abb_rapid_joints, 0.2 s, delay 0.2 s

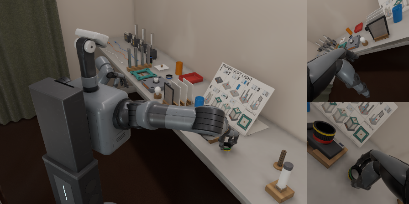R joints 69 115 -110 126 30 -33 90, 467 -472 41, 0 -1 -100, 92 -40 1, 43, tips 16 17 123, 26 77 125, 6 77 124, -13 40 61. L joints 14 21 -11 143 14 -116 29, 458 206 170, 0 0 -100, -100 0 0, 96, tips 17 13 122, 29 -106 123, 6 -107 125, -18 -107 121. Torso joints 590. Base. Camera -591 -727 902, 72 47 -51, 55 -84 0
T_ROB_R: MoveAbsJ [69.2,114.9,-109.6,126.1,29.9,-33.3,90.1], vmax, fine, tool0;
T_ROB_R: g_MoveTo 43.4;
T_ROB_R: Set_thumb [15.9,17.0,123.4];
T_ROB_R: Set_index [26.3,77.3,124.5];
T_ROB_R: Set_middle [5.6,76.5,123.9];
T_ROB_R: Set_ring [-13.2,40.1,61.5];
T_ROB_L: MoveAbsJ [14.5,21.5,-11.2,143.3,14.1,-115.6,29.0], vmax, fine, tool0;
T_ROB_L: g_MoveTo 96.0;
T_ROB_L: Set_thumb [16.9,12.7,122.0];
T_ROB_L: Set_index [29.1,-106.0,123.5];
T_ROB_L: Set_middle [5.6,-106.9,124.6];
T_ROB_L: Set_ring [-18.0,-107.0,121.0];
Set_torso [590.5];
Set_base [0.0,0.0,0.0];

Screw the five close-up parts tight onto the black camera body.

T_ROB_R: MoveAbsJ [73.9,119.1,-98.6,130.8,54.9,-36.1,61.8], vmax, fine, tool0;
T_ROB_R: g_MoveTo 28.4;
T_ROB_R: Set_thumb [18.8,37.0,119.4];
T_ROB_R: Set_index [25.4,66.3,122.7];
T_ROB_R: Set_middle [5.6,67.6,121.5];
T_ROB_R: Set_ring [-13.2,40.6,58.0];
T_ROB_L: MoveAbsJ [14.5,21.5,-11.2,143.2,14.1,-115.6,29.0], vmax, fine, tool0;
